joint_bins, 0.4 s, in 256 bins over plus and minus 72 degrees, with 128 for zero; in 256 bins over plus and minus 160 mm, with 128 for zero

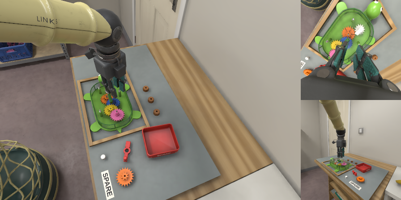R joints 145 16 23 96 -31 -59 98, 772 -169 114, 1 0 -100, 94 34 1, 26. Torso joints 462. Camera 668 -559 594, 32 49 -81, 88 -48 6

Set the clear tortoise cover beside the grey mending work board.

133 122 119 136 139 138 163 60 128
